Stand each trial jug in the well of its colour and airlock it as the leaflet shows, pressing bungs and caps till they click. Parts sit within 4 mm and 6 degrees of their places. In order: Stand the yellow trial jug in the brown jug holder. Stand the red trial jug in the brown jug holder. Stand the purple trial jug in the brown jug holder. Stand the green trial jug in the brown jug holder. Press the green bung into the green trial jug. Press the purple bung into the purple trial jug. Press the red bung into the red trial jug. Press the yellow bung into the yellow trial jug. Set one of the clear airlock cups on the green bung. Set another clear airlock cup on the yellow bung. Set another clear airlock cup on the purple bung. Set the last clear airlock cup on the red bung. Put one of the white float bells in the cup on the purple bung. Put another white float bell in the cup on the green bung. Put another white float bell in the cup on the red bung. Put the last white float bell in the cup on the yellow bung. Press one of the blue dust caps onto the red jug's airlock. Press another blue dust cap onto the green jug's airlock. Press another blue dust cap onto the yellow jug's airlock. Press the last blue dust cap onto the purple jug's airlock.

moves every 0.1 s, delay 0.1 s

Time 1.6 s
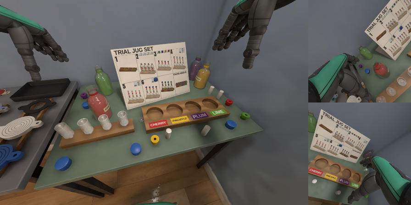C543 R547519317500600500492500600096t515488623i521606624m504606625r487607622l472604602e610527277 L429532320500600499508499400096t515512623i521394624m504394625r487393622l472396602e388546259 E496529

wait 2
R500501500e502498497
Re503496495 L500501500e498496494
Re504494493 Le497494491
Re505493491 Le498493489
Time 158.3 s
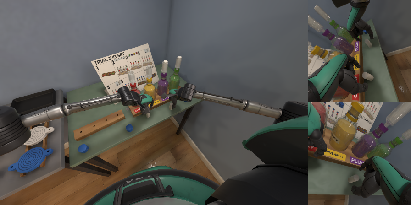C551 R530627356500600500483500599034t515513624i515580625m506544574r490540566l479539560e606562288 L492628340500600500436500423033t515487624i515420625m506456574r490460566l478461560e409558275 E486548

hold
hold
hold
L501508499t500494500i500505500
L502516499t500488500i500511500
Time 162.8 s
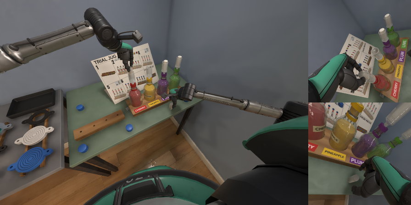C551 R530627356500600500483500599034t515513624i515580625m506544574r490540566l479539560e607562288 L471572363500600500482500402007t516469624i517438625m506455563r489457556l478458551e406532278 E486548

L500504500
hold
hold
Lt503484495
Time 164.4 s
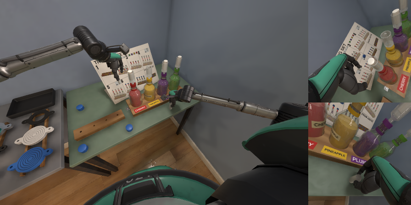C551 R530628357500600500482500598008t515529624i516559624m506544572r490540563l479539557e606562289 L452584360500600500497500400040t515490624i515415625m506456570r490459561l478460557e395537269 E486548

R483454508500496500500m500500497l501501498 L454529495500491500500m500501503l501500502e484507481
R481451509500495500500m500500497r500500497l500501498 L454528496500491500500i500499500r500500502
R480451509500494500500 L454530496500490500500r500499501
R480451510500494500500i503485494m500500497r500501497l500500498 L454529495500490500500
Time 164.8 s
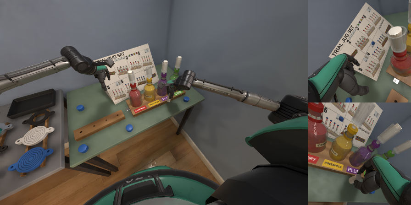C551 R524612360500600500477500597008t515530624i516560625m506544569r490540560l479540555e604560293 L435595359500600500508500400046t515496624i515411625m506457574r491461565l479460559e390540263 E486548

R481451510500495500500 L454529495500491500500r499499501
R481451510500495500500m500500497r500501498l500501498e483489520 L454529496500491500500
R480451510500495500500e482487521 L454529495500490500500r500500501
R480451510500495500500m500501497r500501499 L454528495500490500500e495505490
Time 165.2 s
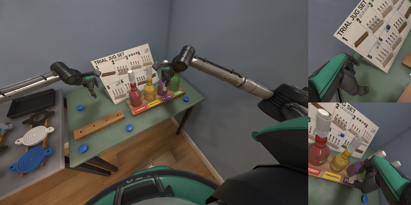C551 R516591364500600500469500595008t515529624i516560625m506544565r490541558l478541552e598557300 L416608357501600500522500403047t515496624i515411625m506457574r490460566l479460559e386545256 E486548

R481451509500495500500 L454529495500490501500e497505492
R481450510500495500500 L455528496500490501500e499507494
R480453510500494500500r500501499l500501499 L455529495500490500500e500509496
R473462513500493500500 L454528496501491500500e500509496
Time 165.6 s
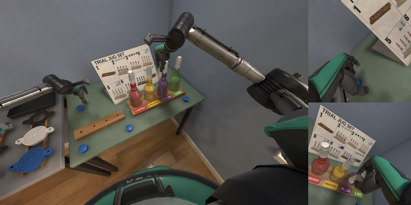C551 R506567369500600500461500592008t515529624i517560625m506545563r490542557l478541552e585548311 L394622354500600500538500408047t515496624i515411625m506457574r490460566l479460559e384549252 E486548

R468474516500492500500 L456528496501491500500e502510500
R472492514500493500500 L465527496500493500500
R481504509501495500500 L477521498500495501500
R492508504501497500500 L489512498
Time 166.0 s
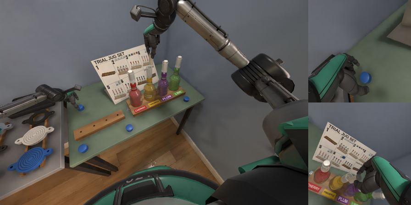C551 R496558374500600500452501588008t515529624i517560625m506545563r490542556l478542551e575545315 L378632353501600500548500412047t515496624i515411625m506457574r490460566l479460559e386551252 E486548

hold
hold
Rt503515496r499501500
R499500500 L500500500
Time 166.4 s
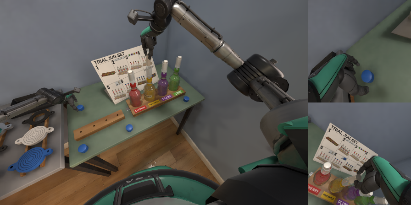C551 R493560375500600500450500587008t515529624i517560625m506545563r490542556l478542551e573546316 L375635352500600500550500413047t515496624i515411625m506457574r490460566l479460559e386553252 E486548

R500503501502500500500
R500506501504500500500
R501510500
R501513500
